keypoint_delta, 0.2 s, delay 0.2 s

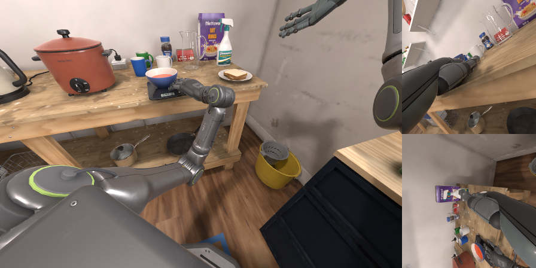R 304 -33 658, -88 -7 47, 29 70 65, 41, tips 81 105 103, 39 158 129, 7 170 134, -26 160 129, -54 130 116. L -63 323 614, -40 79 46, 52 61 -61, 27, tips 82 -104 103, 37 -145 136, 6 -155 144, -24 -146 138, -52 -123 119. Camera 303, 0 67 74, 100 0 0

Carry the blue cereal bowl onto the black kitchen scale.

R500500500499497497501503503t500500500i500503496m500500500r500500500l499504496 L500500500502502497498497503t500500500i500500500m500499500r500497498l500500500
